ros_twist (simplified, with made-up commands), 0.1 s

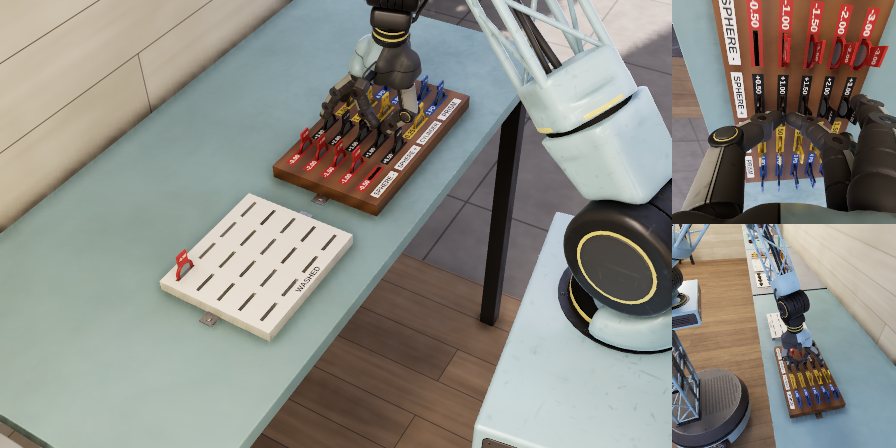R 535 -410 71, 10 -2 -99, 98 -14 10, 3, tips 0 -15 176, 30 95 176, 0 12 178, -30 95 176. Camera 69 738 996, 32 -65 -69, -91 -41 -4

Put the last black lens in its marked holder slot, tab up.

twist: {linear: {x: -0.003, y: 0.013, z: 0.029}, angular: {x: 0.00, y: 0.00, z: 0.00}}
gripper: {position: 0.010}
thumb: {thumb_x: 0.000, thumb_y: 0.000, thumb_z: 0.000}
index: {index_x: 0.000, index_y: 0.000, index_z: 0.000}
middle: {middle_x: 0.000, middle_y: 0.000, middle_z: 0.000}
ring: {ring_x: 0.000, ring_y: 0.000, ring_z: 0.000}
